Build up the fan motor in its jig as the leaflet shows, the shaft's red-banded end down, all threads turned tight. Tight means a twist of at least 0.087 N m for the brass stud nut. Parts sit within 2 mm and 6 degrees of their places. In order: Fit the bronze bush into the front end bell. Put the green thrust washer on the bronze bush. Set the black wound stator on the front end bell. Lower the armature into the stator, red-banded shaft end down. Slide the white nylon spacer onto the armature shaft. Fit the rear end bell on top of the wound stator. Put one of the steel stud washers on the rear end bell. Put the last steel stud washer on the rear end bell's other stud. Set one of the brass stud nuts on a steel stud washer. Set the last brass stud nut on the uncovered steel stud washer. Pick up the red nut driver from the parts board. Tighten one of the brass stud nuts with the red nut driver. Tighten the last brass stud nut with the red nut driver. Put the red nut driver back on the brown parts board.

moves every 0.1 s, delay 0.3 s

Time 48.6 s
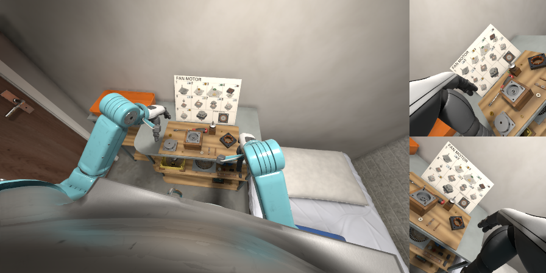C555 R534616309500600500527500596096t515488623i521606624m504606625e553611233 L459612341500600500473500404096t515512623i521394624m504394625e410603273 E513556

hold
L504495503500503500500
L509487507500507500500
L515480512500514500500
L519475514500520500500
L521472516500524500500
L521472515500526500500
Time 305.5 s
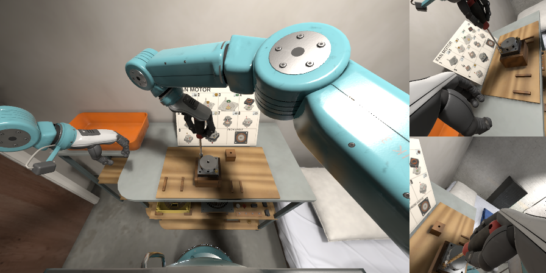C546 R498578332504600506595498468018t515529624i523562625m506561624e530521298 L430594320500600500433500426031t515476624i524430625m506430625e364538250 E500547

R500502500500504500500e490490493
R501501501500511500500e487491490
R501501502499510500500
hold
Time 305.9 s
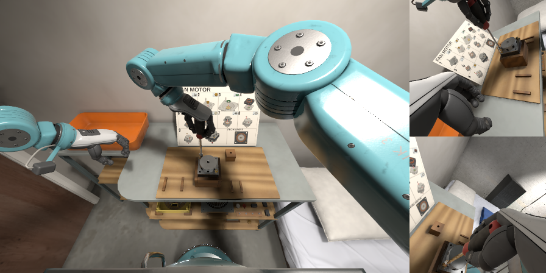C546 R498578332504600506594498467018t515529624i523562625m506561624e529520298 L430594320500600500433500426031t515476624i524430625m506430625e364538250 E500547

R501501500500501500500
hold
R500501500
R499500500
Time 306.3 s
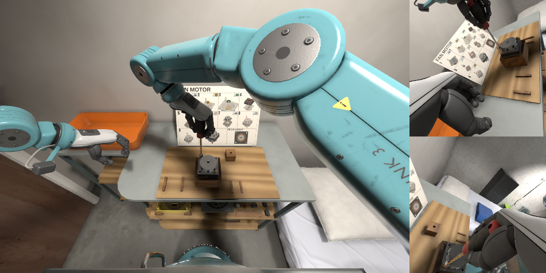C546 R499578332505600504590498457018t515529624i523562625m506561624e526518295 L430594320500600500433500426031t515476624i524430625m506430625e364538250 E500547

R498499500
R499498500500490500500e505496501
R501498500500468500500e521491508
R502499499500450500500e535490513
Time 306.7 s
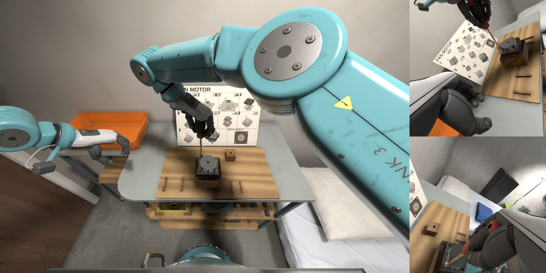C546 R499578332504600505590498456018t515529624i523562625m506561624e526518295 L430594320500600500433500426031t515476624i524430625m506430625e364538250 E500547

R501499500500444500500e543499516
R501499501500443500500e547510518
R501499502500443500500e550515517
R501500502501444500500e549511512
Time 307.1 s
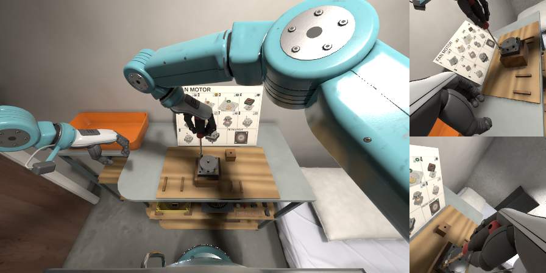C546 R499578332502600506600498495018t515529624i523562625m506561624e534515298 L430593320500600500433500426031t515476624i524430625m506430625e364538250 E500547

R501500501501444500500
R501500501500443500500
R501499502500443500500e556500497
R501500502500443500500
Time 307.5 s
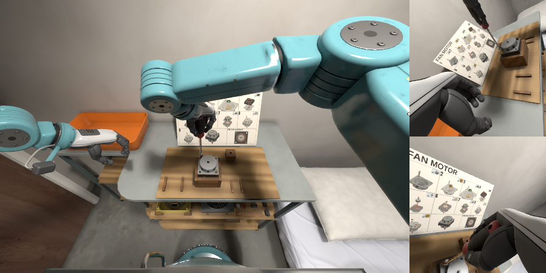C546 R499578332497600506571498571018t515529624i523562625m506561624e553519304 L430593320500600500433500426031t515476624i524430625m506430625e364538250 E500547

R500500501500443500500e551508491
R499500501499445500500
R499500502499450500500
R499500502500453501500
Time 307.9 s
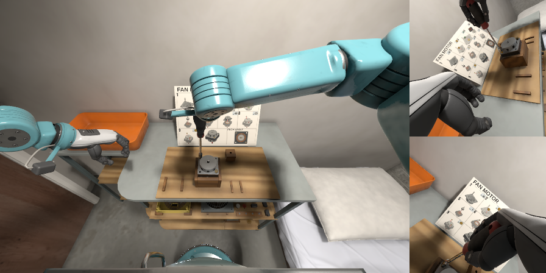C546 R499578333494600502496498600018t515529624i523562625m506561624e576521302 L430594320500600500433500426031t515476624i524430625m506430625e364538250 E500547

R499500502500456501500
R498499502500457500500
R498500501500457500500e491517506
R498501500500454500500
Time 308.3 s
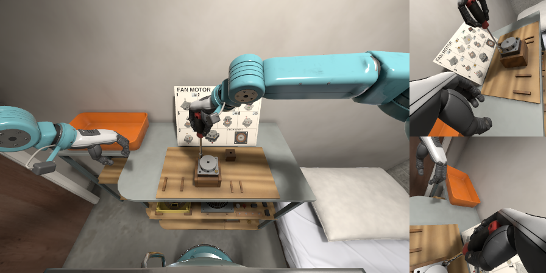C546 R499578333495600497429498570018t515529624i523562625m506561624e589526299 L430594320500600500433500426031t515476624i524430625m506430625e364538250 E500547

R498500500500451500500
R498500499500447500500
R498500499501445500500e447507511
R498500499501449500500
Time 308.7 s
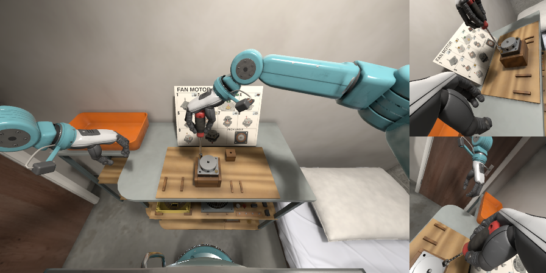C546 R498578333497600494401498515018t515529624i523562625m506561624e586533301 L430593320500600500433500426031t515476624i524430625m506430625e364538250 E500547

R499499499501458500500
R499499498500474499500
hold
R501500500501498499500
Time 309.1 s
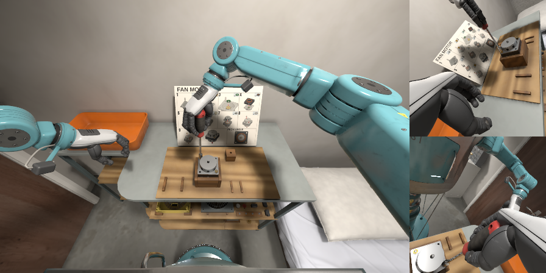C546 R498578333501600494418497443018t515529624i523562625m506561624e567538306 L430593319500600500433500426031t515476624i524430625m506430625e364538250 E500547

hold
hold
R500501501
R500502502
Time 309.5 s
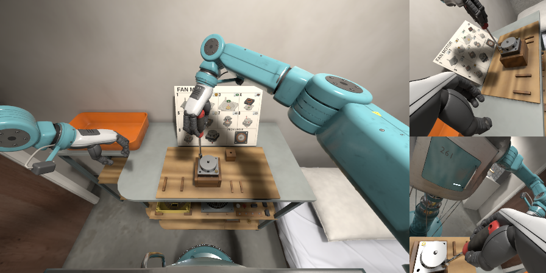C546 R497577333503600494433497425018t515529624i523562625m506561624e558538306 L430593319500600500433500426031t515476624i524430625m506430625e364538250 E500547

R500504501
R500505501500503500500
R501506501500520500500
R502505502500540499500
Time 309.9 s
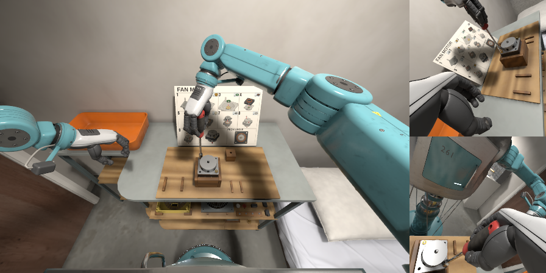C546 R498578333503600495433498426018t515529624i523562625m506561624e558538306 L430593319500600500433500426031t515476624i524430625m506430625e364538250 E500547

R504503502500551500500
R504503501500554500500
R503500499500555501500t501514496i499493498
R503501498500555501500
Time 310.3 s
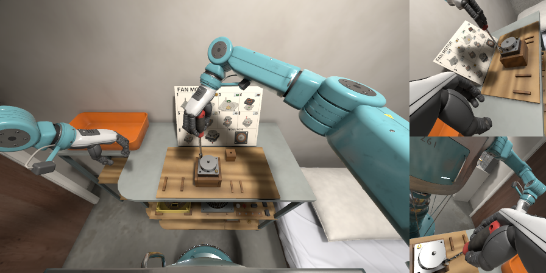C546 R498578334502600494415499447018t515528624i523562625m506561623e567539306 L430593320500600500433500426031t515476624i524430625m506430625e364538250 E500547

R503501498500555501500
R502501498500554501500
R501502497500554501500
R501502497500554501500
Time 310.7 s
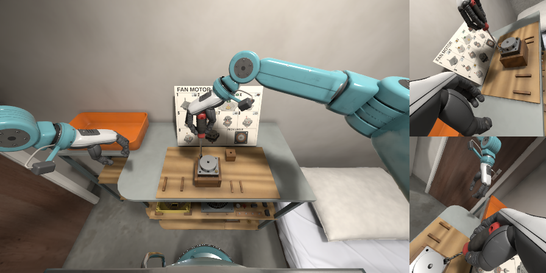C546 R499579334498600495403499522018t515528624i523562625m506561624e588536301 L430593320500600500433500426031t515476624i524430625m506430625e364538250 E500547

R500502498500555501500
R500502498500555500500
R500502498500555500500t505514496
R499502498500553500500
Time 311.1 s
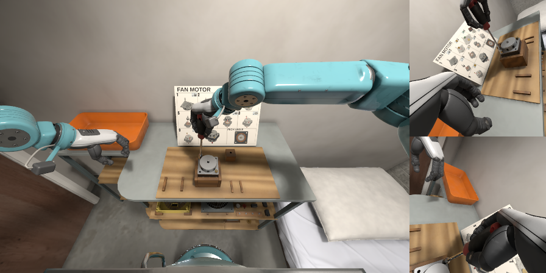C546 R500580333494600498446498584018t513529624i523561625m506562624e588528300 L430593320500600500433500426031t515476624i524430625m506430625e364538250 E500547

R500500500500493500500t508514496
R501500501500472499500
hold
hold
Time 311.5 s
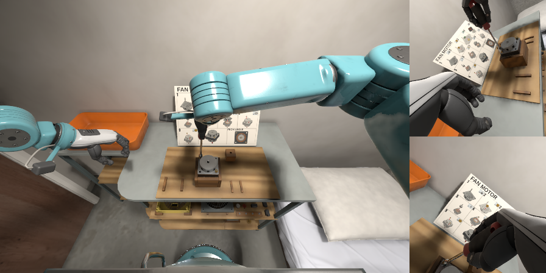C546 R500580332493600504521498598018t511529624i523561625m506562624e571526304 L430593320500600500433500426031t515476624i524430625m506430625e364538250 E500547

Rt502513496i499491497
R500500500499502500500
R501501499499516500500
R499502498500533500500
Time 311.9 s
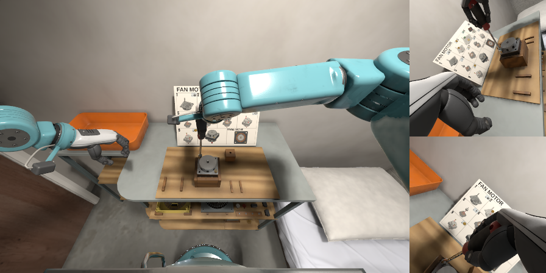C546 R500579332493600502496497600018t516529624i523562625m506561624e578527303 L430593319500600500433500426031t515476624i524430625m506430625e364538250 E500547

R497502498500543499500
R497502498500545499500
R498502499500545499500t509514497i498494498
R499502499500544499500
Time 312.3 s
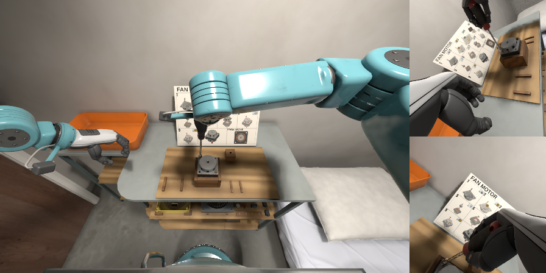C546 R499580332494600503519498598017t513529624i524561625m506561624e571527304 L430593320500600500433500426031t515476624i524430625m506430625e364538250 E500547

R499502499501535499500
R499502499501524499500t512514496
R501500500500498500500
Rt512515496
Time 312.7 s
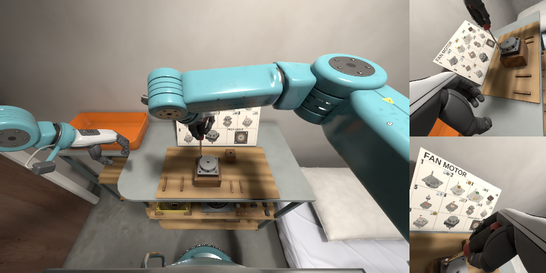C546 R499580332497600505574498568017t510529623i524560624m506561624e553530306 L430593320500600500433500426031t515476624i524430625m506430625e364538250 E500547

hold
hold
hold
R500500501500500500500e500511502
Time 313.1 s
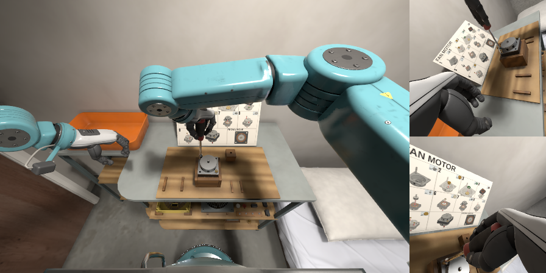C546 R499580331498600505579498561017t513528624i524560624m506561624e551527305 L430593319500600500433500426031t515476624i524430625m506430625e364538250 E500547

R501500501500491500500e508500501
R501500501500479500500e515480498
R500500500500505500500e496504500
hold
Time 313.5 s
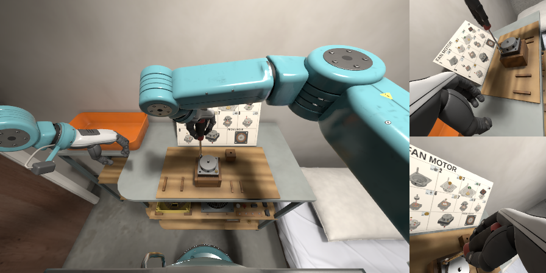C546 R498579331498600505579498561017t514528624i524560624m506561624e551528305 L430593319500600500433500426031t515476624i524430625m506430625e364538250 E500547

L499501501
hold
hold
hold
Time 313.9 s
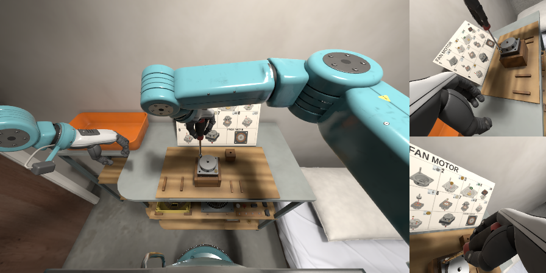C546 R498579331497600505578499562017t515529624i524561625m506561624e551529305 L430593319500600500433500426031t515476624i524430625m506430625e364538250 E500547

R500501500
R500502500e499494499
Re499494499
hold
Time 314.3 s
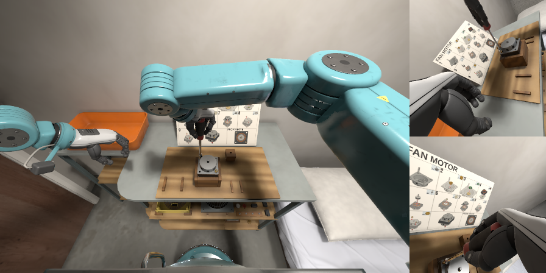C546 R498579331497600505578499562017t515529624i524561625m506561624e551529305 L430593319500600500433500426031t515476624i524430625m506430625e364538250 E500547

hold
R500501500500499500500
R500501500500490500500e507490499
R500501501501481500500e514478497
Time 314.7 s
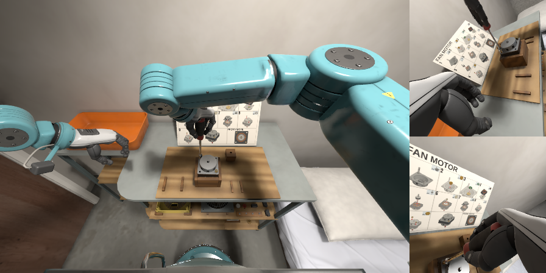C546 R498579331498600505578499562017t515529624i524561625m506561624e551527305 L430593319500600500433500426031t515476624i524430625m506430625e364538250 E500547

R501501501500476500500e518477497
R501501501500475500500
R500501501500475500500t502514496i498492498
R500501501500476500500e522496499
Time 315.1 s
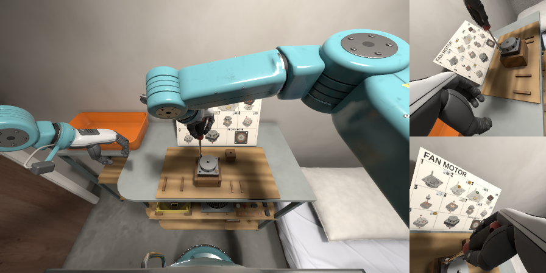C546 R498579331497600505565498576017t518529624i524561625m506560623e554522304 L430593319500600500433500426031t515476624i524430625m506430625e364538250 E500547

R500499501500485500500t498513496
R500497500500494500500
R499495500t497513496
R500493500
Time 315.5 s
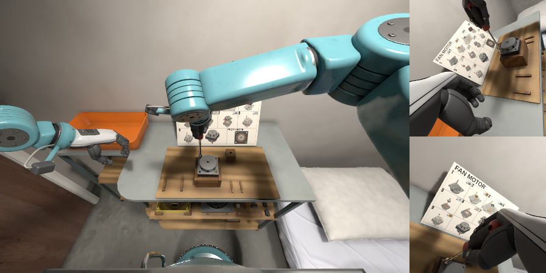C546 R499579332496600503536498593017t521529624i523562625m505560623e563519303 L430593319500600500433500426031t515476624i524430625m506430625e364538250 E500547

R500492500t496513496
R500500500
hold
hold
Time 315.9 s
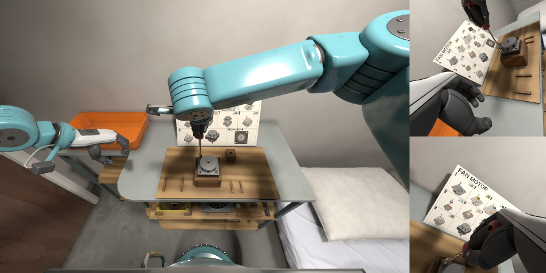C546 R499578331496600503534499594017t521529624i523562625m505560624e564518303 L430593319500600499433500426031t515476624i524430625m506430625e364538250 E500547

Rt496513496
hold
R500501500
Rt495513496
R500502500
hold
